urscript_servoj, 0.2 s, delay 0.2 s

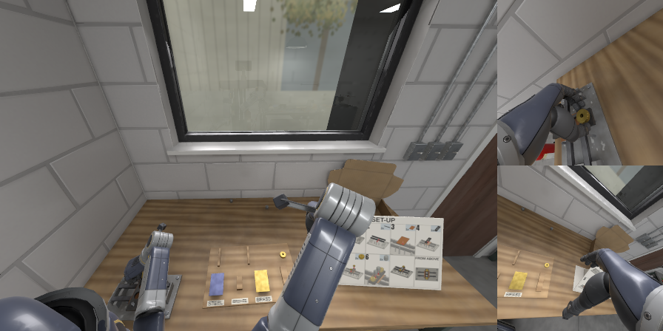R joints -70 65 51 108 -59 -98 -16, 466 -38 398, 0 0 -100, 100 0 0, 96, tips 15 -12 123, 21 106 124, 4 106 125, -13 107 122, -28 104 102. L joints 49 16 -14 78 -34 -88 83, 324 546 77, 0 2 -100, 47 -88 -2, 34, tips 15 -22 124, 24 -71 125, 7 -71 125, -10 -40 66, -21 -39 59. Torso joints 757. Base. Camera 118 30 802, 82 27 -51, 31 -95 0
servoj([-1.2185, 1.1346, 0.8855, 1.8877, -1.0312, -1.7022, -0.2876]) # right
rq_move(0) # right
set_thumb([0.015, -0.012, 0.123]) # right
set_index([0.021, 0.106, 0.124]) # right
set_middle([0.004, 0.106, 0.125]) # right
set_ring([-0.013, 0.107, 0.122]) # right
set_little([-0.028, 0.104, 0.102]) # right
servoj([0.8593, 0.2781, -0.2466, 1.3665, -0.5886, -1.5348, 1.4428]) # left
rq_move(165) # left
set_thumb([0.015, -0.022, 0.124]) # left
set_index([0.024, -0.071, 0.125]) # left
set_middle([0.007, -0.071, 0.125]) # left
set_ring([-0.010, -0.040, 0.066]) # left
set_little([-0.021, -0.039, 0.059]) # left
set_torso([0.757])
set_base([0.000, 0.000, 0.0000])

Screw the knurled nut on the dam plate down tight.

servoj([-1.2193, 1.1348, 0.8849, 1.8906, -1.0319, -1.7038, -0.2891]) # right
servoj([0.7128, 0.6330, -0.0231, 0.8762, -0.5090, -1.9143, 2.1952]) # left
rq_move(164) # left
set_middle([0.007, -0.072, 0.125]) # left
set_ring([-0.010, -0.040, 0.065]) # left
